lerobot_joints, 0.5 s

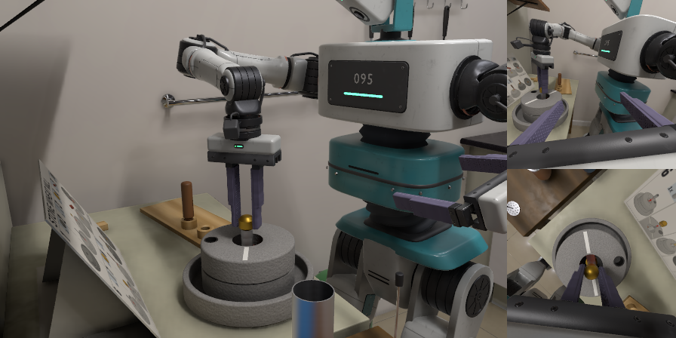R joints 103 22 -101 104 -80 82 46, 409 -51 152, 0 0 -100, 55 -83 0, 31. L joints -12 51 26 114 -38 103 -51, 246 236 265, -25 -95 -17, -93 19 30, 128. Torso joints 386. Base. Camera 859 605 476, -56 -78 -27, -81 59 -3
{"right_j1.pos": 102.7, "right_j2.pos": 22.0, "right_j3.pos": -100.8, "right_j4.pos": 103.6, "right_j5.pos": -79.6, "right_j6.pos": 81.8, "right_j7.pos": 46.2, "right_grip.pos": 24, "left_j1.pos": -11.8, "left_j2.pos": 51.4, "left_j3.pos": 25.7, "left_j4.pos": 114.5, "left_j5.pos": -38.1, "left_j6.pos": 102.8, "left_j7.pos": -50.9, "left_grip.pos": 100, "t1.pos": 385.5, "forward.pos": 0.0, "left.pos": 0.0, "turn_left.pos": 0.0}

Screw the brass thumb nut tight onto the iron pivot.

{"right_j1.pos": 105.8, "right_j2.pos": 21.2, "right_j3.pos": -104.4, "right_j4.pos": 103.6, "right_j5.pos": -77.4, "right_j6.pos": 78.7, "right_j7.pos": 106.2, "right_grip.pos": 0, "left_j1.pos": -11.7, "left_j2.pos": 51.5, "left_j3.pos": 25.6, "left_j4.pos": 114.4, "left_j5.pos": -38.0, "left_j6.pos": 102.8, "left_j7.pos": -50.9, "left_grip.pos": 100, "t1.pos": 385.2, "forward.pos": 0.1, "left.pos": 0.0, "turn_left.pos": 0.0}
